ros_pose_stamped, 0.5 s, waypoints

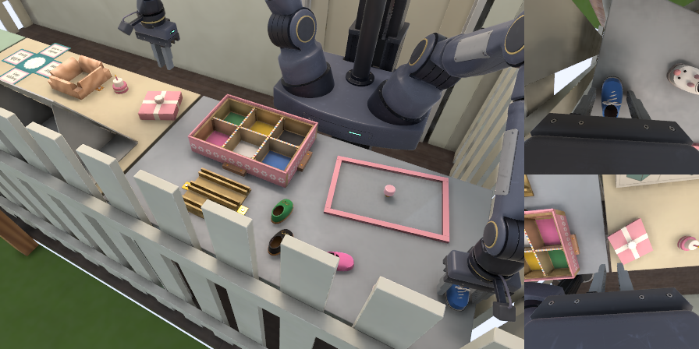R 309 -481 182, 0 0 -100, 0 -100 0, 20. L 529 398 19, 0 0 -100, 21 -98 0, 56. Base. Camera 937 190 732, -55 -32 -77, -47 88 -4
right_pose: {position: {x: 0.3095, y: -0.4806, z: 0.1818}, orientation: {x: -1.000, y: -0.001, z: -0.002, w: 0.001}}
right_gripper: {position: 0.0200}
left_pose: {position: {x: 0.5290, y: 0.3980, z: 0.0189}, orientation: {x: -0.995, y: -0.104, z: 0.000, w: 0.002}}
left_gripper: {position: 0.0563}
base: {forward: 0.0000, left: 0.0000, turn_left: 0.000}

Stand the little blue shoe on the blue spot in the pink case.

right_pose: {position: {x: 0.3093, y: -0.4807, z: 0.1818}, orientation: {x: -1.000, y: 0.000, z: -0.002, w: 0.001}}
left_pose: {position: {x: 0.5293, y: 0.3979, z: 0.0164}, orientation: {x: -0.995, y: -0.104, z: -0.001, w: 0.002}}
left_gripper: {position: 0.0353}
